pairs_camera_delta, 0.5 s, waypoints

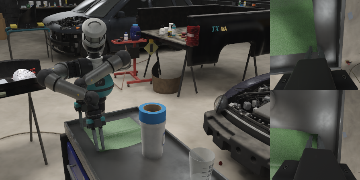R -160 265 1280, 17 99 1, -90 16 -40, 17. L -265 193 1474, 4 96 28, -91 16 -39, 19. Camera 1828, -1 -93 -36

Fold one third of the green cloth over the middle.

R: position x=+8 y=+0 z=+4 rotation rx=+0.1 ry=+0.0 rz=-0.2 grip=-8 | L: position x=+8 y=+1 z=+4 rotation rx=+0.0 ry=+0.0 rz=+0.1 grip=-9
